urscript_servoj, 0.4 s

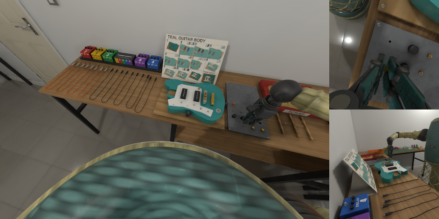R joints 131 85 42 134 -93 -82 -37, 489 -410 78, 0 0 -100, 100 -10 0, 8. Torso joints 649. Base. Head 7 55. Camera 121 7 636, 57 7 -82, 12 -99 0
servoj([2.2826, 1.4819, 0.7396, 2.3369, -1.6156, -1.4394, -0.6419])
rq_move(237)
set_torso([0.649])
set_base([0.000, 0.000, 0.0000])
set_head([0.1192, 0.9601])

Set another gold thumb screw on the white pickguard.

servoj([2.2591, 1.2729, 0.8323, 2.2987, -1.4755, -1.3949, -0.9753])
rq_move(255)
set_torso([0.650])
set_base([0.000, 0.000, 0.0001])
set_head([0.1187, 0.9588])
